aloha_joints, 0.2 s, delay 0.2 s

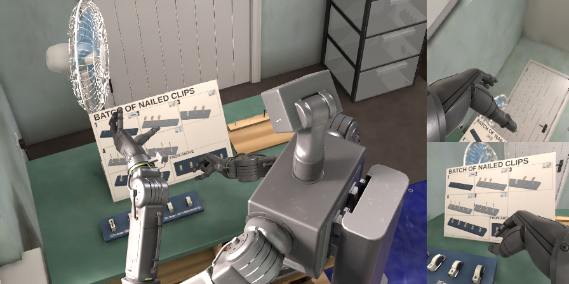R joints -3 38 -32 120 -21 -55 118, 483 -183 104, 58 46 -67, 69 -72 10, 9, tips 13 24 105, 13 54 105, 5 37 62, -8 34 55, -18 33 50. L joints 40 32 -25 135 29 -46 100, 482 36 525, 28 -96 -5, -89 -24 -38, 81, tips 13 10 103, 18 -89 104, 3 -89 105, -11 -90 102, -24 -88 86. Torso joints 759. Base. Camera -256 835 1550, 38 -58 -72, -86 -51 -4
[0.702, 0.564, -0.434, 2.361, 0.502, -0.810, 1.740, 1.00, 0.013, 0.010, 0.103, 0.018, -0.089, 0.104, 0.003, -0.089, 0.105, -0.011, -0.090, 0.102, -0.024, -0.088, 0.086, -0.051, 0.665, -0.562, 2.099, -0.372, -0.969, 2.065, 0.11, 0.013, 0.024, 0.105, 0.013, 0.054, 0.105, 0.005, 0.037, 0.062, -0.008, 0.034, 0.055, -0.018, 0.033, 0.050, 0.759, 0.000, 0.000, 0.000]

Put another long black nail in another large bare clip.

[0.700, 0.563, -0.435, 2.360, 0.499, -0.809, 1.739, 1.00, 0.013, 0.010, 0.103, 0.018, -0.089, 0.104, 0.003, -0.089, 0.105, -0.011, -0.090, 0.102, -0.024, -0.088, 0.086, -0.330, 0.831, -0.311, 2.180, -0.381, -0.981, 2.275, 0.11, 0.013, 0.023, 0.105, 0.013, 0.054, 0.105, 0.005, 0.037, 0.062, -0.008, 0.034, 0.054, -0.018, 0.033, 0.050, 0.760, 0.000, 0.000, 0.000]
